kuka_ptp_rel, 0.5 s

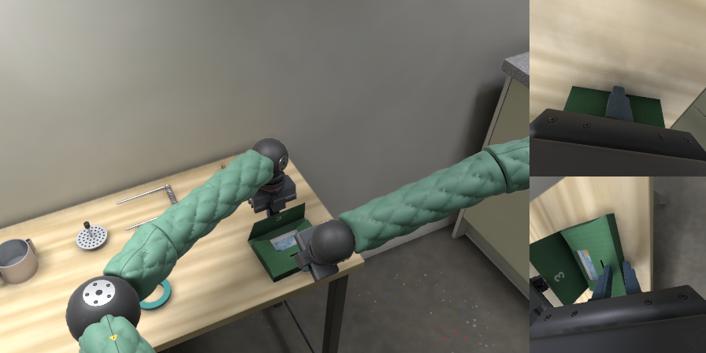R joints 112 53 -121 130 -120 67 -2, 682 -216 24, 48 -2 -88, -87 5 -48, 20. L joints 92 2 -95 70 97 -87 62, 829 -220 20, -8 0 -100, -10 -100 0, 0. Torso joints 509. Base. Camera 84 209 1005, 63 -35 -69, -50 -86 -3

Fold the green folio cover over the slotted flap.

R: PTP_REL {A1 -0.16, A2 -0.02, A3 -0.06, A4 -0.06, A5 -0.18, A6 -0.08, A7 0.06}
R: GRIP(19.8)
L: PTP_REL {A1 -0.21, A2 -0.02, A3 -0.89, A4 1.01, A5 -1.88, A6 1.82, A7 2.55}
SET_torso({t1 1.6})
